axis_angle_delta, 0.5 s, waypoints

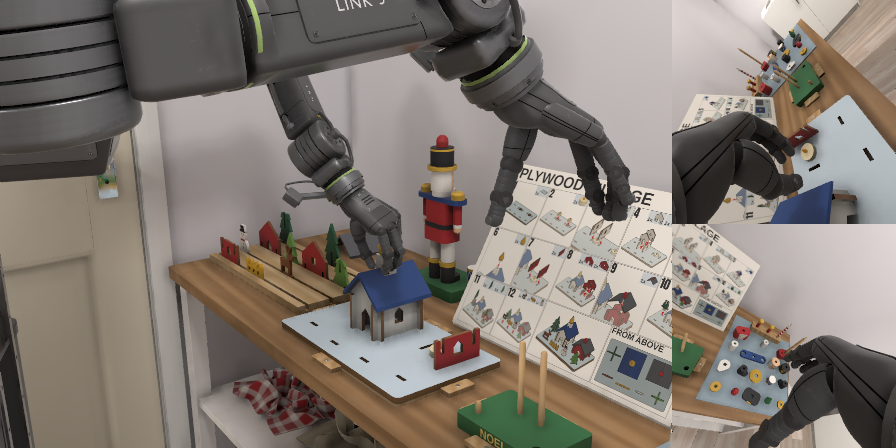R 500 -401 1117, 0 0 -100, 100 0 0, 81, tips 13 -10 103, 18 89 104, 3 90 105, -11 90 102, -24 88 86. L 477 79 914, 18 12 -98, -58 81 -1, 20, tips 13 -23 105, 20 -55 105, 6 -55 105, -8 -34 55, -18 -33 50. Base. Camera 203 -954 1280, 19 94 -27, 98 -21 -4

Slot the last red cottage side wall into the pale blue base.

right position: 0.0 0.1 0.0; rotation: -0.96 0.17 -0.21 0.1
left position: -9.6 20.1 -0.1; rotation: 0.35 -0.11 0.93 32.7; gripper: 2.0; thumb: 0.0 0.0 0.0; index: 0.0 0.0 0.0; middle: 0.0 0.1 0.0; ring: 0.0 0.1 0.0; little: 0.0 0.0 0.0
base: 0.0 0.0 0.0
